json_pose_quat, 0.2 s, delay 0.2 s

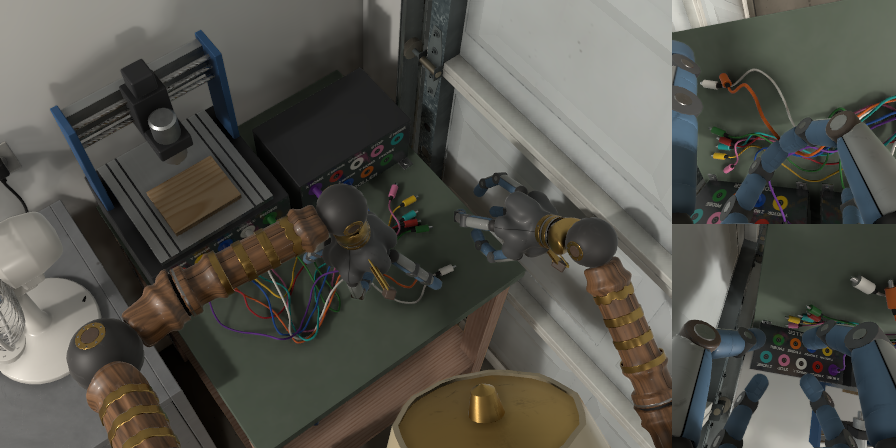R 782 -192 948, 62 46 -63, -23 88 42, 62, tips 0 -41 179, 40 0 179, 0 41 179, -40 0 178. L 685 30 937, 10 -18 -98, -92 35 -16, 0, tips 0 8 163, 124 0 174, 0 -8 164, -125 0 173. Base. Camera 4 114 2301, 50 -2 -87, -9 -100 -3
{"right": {"position": [0.782, -0.192, 0.948], "rotation": [0.353, -0.032, 0.903, 0.242], "gripper": 0.062, "thumb": [0.000, -0.041, 0.179], "index": [0.040, 0.000, 0.179], "middle": [0.000, 0.041, 0.179], "ring": [-0.040, 0.000, 0.178]}, "left": {"position": [0.685, 0.030, 0.937], "rotation": [0.011, 0.560, -0.822, 0.102], "gripper": 0.000, "thumb": [0.000, 0.008, 0.163], "index": [0.124, 0.000, 0.174], "middle": [0.000, -0.008, 0.164], "ring": [-0.125, 0.000, 0.173]}, "base": [0.000, 0.000, 0.000]}

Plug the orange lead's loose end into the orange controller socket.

{"right": {"position": [0.781, -0.191, 0.948], "rotation": [0.353, -0.031, 0.903, 0.242], "index": [0.041, 0.000, 0.179], "middle": [0.000, 0.041, 0.178], "ring": [-0.041, 0.000, 0.178]}, "left": {"position": [0.671, 0.055, 0.984], "rotation": [0.027, 0.579, -0.790, 0.200], "thumb": [0.000, -0.001, 0.156], "index": [0.129, 0.000, 0.171], "middle": [0.000, 0.007, 0.152], "ring": [-0.119, 0.000, 0.176]}}
